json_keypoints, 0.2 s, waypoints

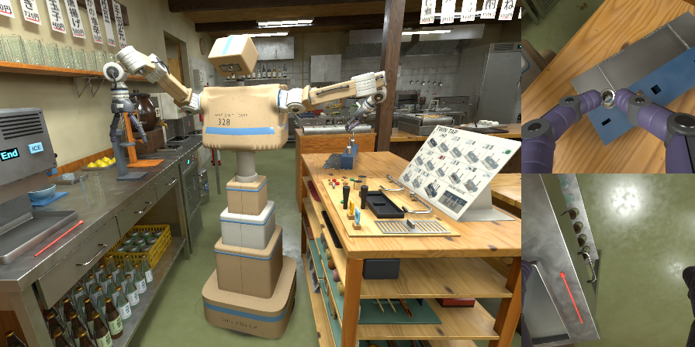R 488 -283 1139, 0 0 -100, 0 100 0, 126, tips 0 -74 146, 0 74 147. L -235 526 1080, -40 -53 -75, -79 61 -1, 9, tips 0 13 146, 0 -13 147. Base. Camera 1293 495 1296, -91 -29 -30, -29 96 -4
{"right": {"points": [488.3, -282.7, 1259.4, 488.1, -355.9, 1139.4, 487.9, -209.8, 1139.3], "thumb": [0.0, -74.4, 146.1], "index": [0.0, 73.6, 146.7]}, "left": {"points": [-187.7, 589.2, 1170.1, -246.8, 534.4, 1080.1, -223.8, 516.8, 1080.4], "thumb": [0.0, 12.9, 146.0], "index": [0.0, -12.7, 146.7]}, "base": [0.0, 0.0, 0.000]}

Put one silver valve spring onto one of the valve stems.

{"right": {"points": [488.7, -282.3, 1258.8, 488.8, -355.4, 1138.8, 488.6, -209.3, 1138.7]}, "left": {"points": [-220.6, 587.3, 1170.5, -279.9, 532.6, 1081.1, -264.7, 519.7, 1081.1], "thumb": [0.0, 7.3, 143.8], "index": [0.0, -4.7, 143.7]}}
